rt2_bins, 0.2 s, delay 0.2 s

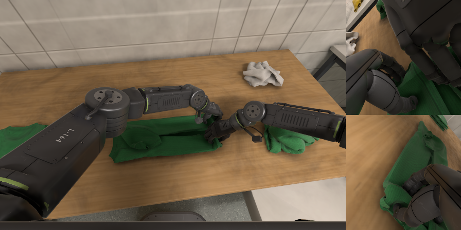R 423 -176 814, 0 0 -100, -6 100 0, 19, tips 14 31 101, 17 60 104, 3 64 104, -10 65 102, -23 66 92. L 516 -164 815, 0 0 -100, -21 98 0, 35, tips 13 -19 104, 17 -65 105, 3 -69 105, -10 -67 102, -23 -68 92. Base. Head 0 55. Camera 125 -1 1424, 57 0 -82, 0 -100 0

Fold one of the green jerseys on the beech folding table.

0 128 129 128 128 128 128 149 127 118 130 129 132 128 128 131 128 128 131 128 128 130 128 127 130 128 128 128 128 232 127 135 131 128 125 129 128 127 128 128 128 128 127 128 128 128 128 128 128 128
